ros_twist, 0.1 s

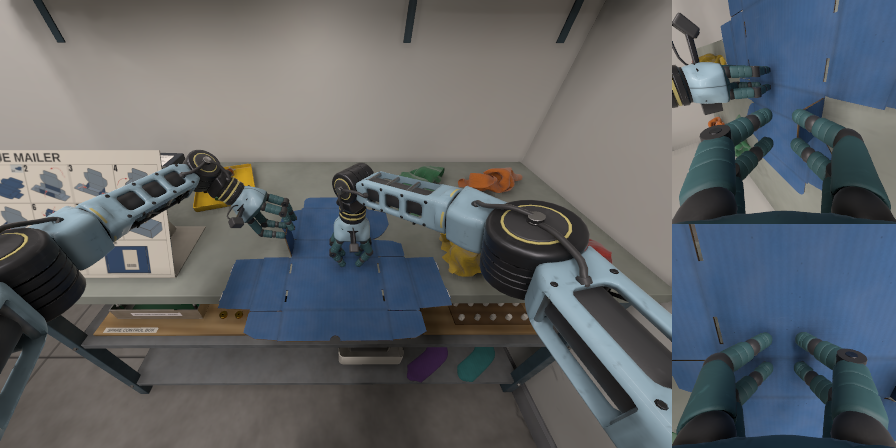R 578 -35 838, 0 0 -100, -2 100 0, 23, tips 19 -20 131, 19 20 131, -19 19 131, -19 -20 131. L 611 127 915, 2 -72 -69, -1 69 -72, 20, tips 18 16 130, 19 -20 131, -19 -20 132, -19 16 130. Base. Camera 136 2 1328, 76 0 -65, 0 -100 0

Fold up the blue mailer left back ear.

right_twist: {linear: {x: 0.000, y: 0.000, z: 0.000}, angular: {x: 0.00, y: 0.00, z: 0.00}}
right_gripper: {position: 0.009}
right_thumb: {thumb_x: 0.000, thumb_y: 0.000, thumb_z: 0.000}
right_index: {index_x: 0.000, index_y: 0.000, index_z: 0.000}
right_middle: {middle_x: 0.000, middle_y: 0.000, middle_z: 0.000}
right_ring: {ring_x: 0.000, ring_y: 0.000, ring_z: 0.000}
left_twist: {linear: {x: 0.001, y: -0.095, z: -0.060}, angular: {x: 0.00, y: 0.00, z: 0.00}}
left_gripper: {position: 0.023}
left_thumb: {thumb_x: 0.000, thumb_y: 0.000, thumb_z: 0.000}
left_index: {index_x: 0.000, index_y: 0.000, index_z: 0.000}
left_middle: {middle_x: 0.000, middle_y: 0.000, middle_z: 0.000}
left_ring: {ring_x: 0.000, ring_y: 0.000, ring_z: 0.000}
cmd_vel: {linear: {x: 0.000, y: 0.000}, angular: {z: 0.00}}
